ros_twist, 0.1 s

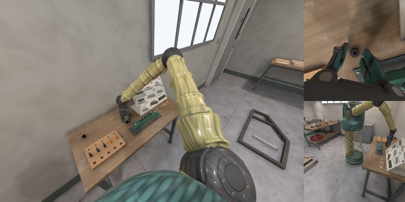R 731 -284 866, -1 0 -100, -59 -81 0, 44. Base. Camera 114 -57 1607, 57 -51 -64, -66 -75 0

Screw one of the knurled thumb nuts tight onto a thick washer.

twist: {linear: {x: -0.018, y: 0.004, z: -0.055}, angular: {x: 0.00, y: 0.00, z: 0.00}}
gripper: {position: 0.044}
cmd_vel: {linear: {x: 0.000, y: 0.000}, angular: {z: 0.00}}
